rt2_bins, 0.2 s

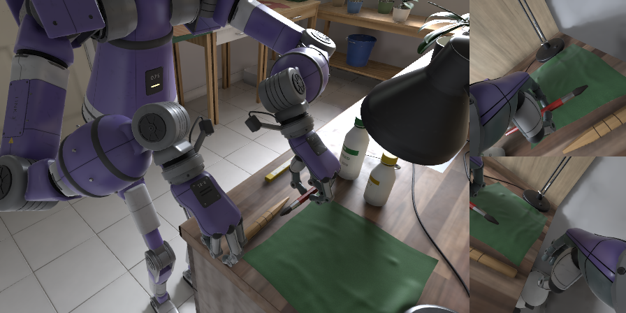R 476 -180 242, 1 0 -100, 100 -3 1, 32, tips 15 23 124, 24 70 126, 6 70 125, -10 40 66. L 511 32 229, -1 0 -100, -100 1 1, 1, tips 18 -35 106, 19 -57 107, 6 -45 63, -10 -43 56. Base. Camera 730 -407 675, -56 58 -59, 71 70 0

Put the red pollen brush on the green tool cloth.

0 128 128 128 128 128 128 164 128 128 128 128 128 128 128 128 128 128 128 128 153 105 122 129 127 126 255 128 128 128 128 128 128 128 128 128 128 128 128 128 128 128
